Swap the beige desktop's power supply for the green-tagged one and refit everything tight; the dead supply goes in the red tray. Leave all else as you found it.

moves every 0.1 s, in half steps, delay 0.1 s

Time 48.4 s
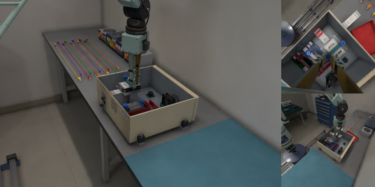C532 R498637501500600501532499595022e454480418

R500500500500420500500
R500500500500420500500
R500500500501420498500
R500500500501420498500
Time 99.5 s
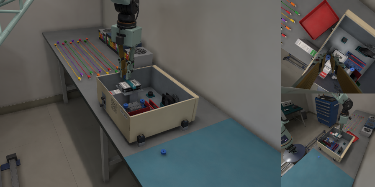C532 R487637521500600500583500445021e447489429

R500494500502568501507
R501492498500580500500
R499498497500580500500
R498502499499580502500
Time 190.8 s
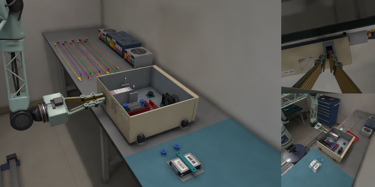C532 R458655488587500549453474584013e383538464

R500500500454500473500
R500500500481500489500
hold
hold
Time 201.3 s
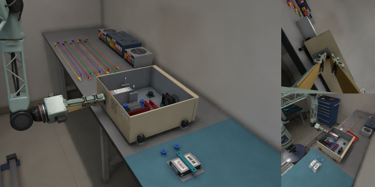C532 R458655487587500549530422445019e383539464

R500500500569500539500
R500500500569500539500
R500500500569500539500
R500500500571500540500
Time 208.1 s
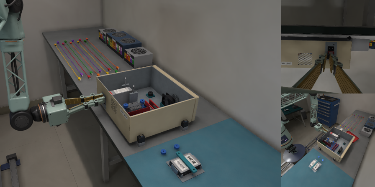C532 R458655487587500549452481586015e382539464

R499502502573500540500
R499500502572500542500
R499500502570498542500
R499498502571500540500
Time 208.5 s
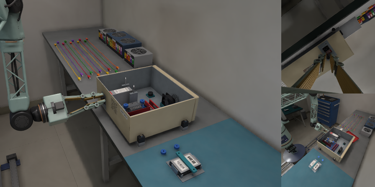C532 R457656488587500548467427560019e382539464

R499498502573500540500
R497498501573500540500
R498498499573500540500
R500498500571500540500
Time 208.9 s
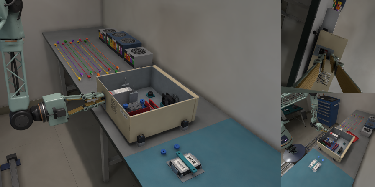C532 R457655488587500549494401511019e382538464

R500498500571500540500
R500498500571500540500
R500498500569500539500
R502498501569500539500
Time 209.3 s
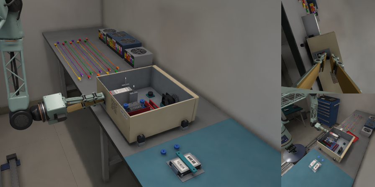C532 R457655488587500549523412459019e382538464

R500496500569500539500
R501496498569500539500
R501498496571500540500
R501500496571500540500
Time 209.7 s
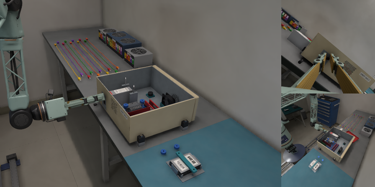C532 R457654488587500549543454423019e382537463

R501498496569500539500
R501498496569500539500
R503500497569500539500
R503500497569500539500
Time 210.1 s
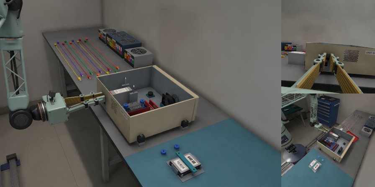C532 R458654487587500549549513414019e383537463

R503500497569500539500
R501502496569500539500
R501504496569502539500
R501504496571502540500
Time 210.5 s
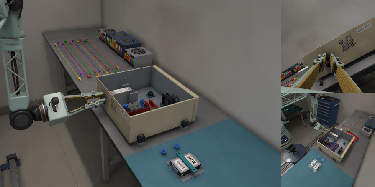C532 R458654486587500549537567435019e383537463

R501504496571500540500
R503504497569500539500
R503504499569500539500
R500506500569500539500
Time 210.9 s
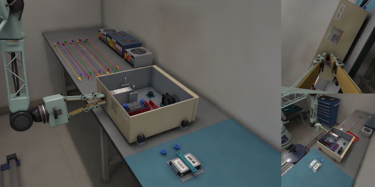C532 R459655486587500549511597480019e383538464

R500508500571500540500
R500506500571500540500
R500506500569500539500
R499506502569500539500
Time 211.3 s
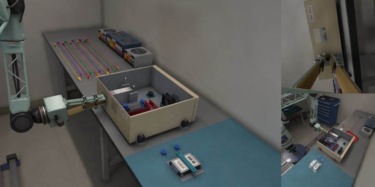C532 R459656486587500549482593532019e384540464

R499506504571500540500
R497506503570500542500
R497504503554500532490
R500500500500500500500
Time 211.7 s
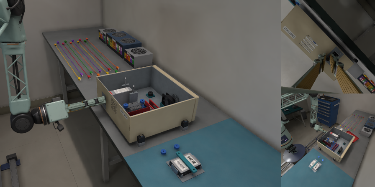C532 R458657486587500549459555573019e383541465

R501498496449500471500
R502494494429500460500
R501494496425500459500
R501494496426500457500
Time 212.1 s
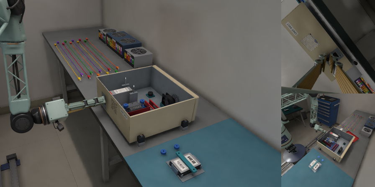C532 R459657486587500549467574559013e384541464

R501494498428500458494
R501492498429500460500
R500492500431500461500
R498492499431500461500
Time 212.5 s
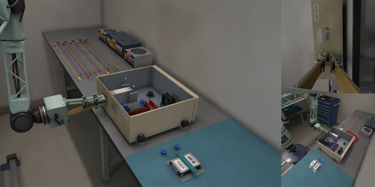C532 R459655485587500549495599509013e384539464

R497494501432500459500
R497494501430500458500
R497494503430498458500
R497494503431500461500
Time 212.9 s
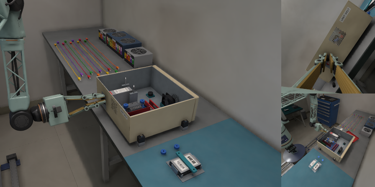C532 R459654485587500549523588458013e384537463

R496496505431500461500
R496496505431500461500
R496498505431498461500
R495498507431498461500
